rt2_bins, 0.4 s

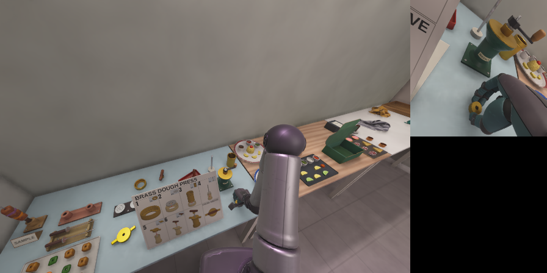R 415 -12 15, 0 0 -100, 97 22 0, 18, tips 14 29 124, 24 61 125, 6 62 125, -10 40 63, -21 39 57. Base. Camera 28 158 825, 77 4 -63, 5 -100 0

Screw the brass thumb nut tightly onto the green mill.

0 129 128 142 128 128 128 248 129 129 129 128 127 129 128 127 128 128 128 125 128 129 126 128 128 128
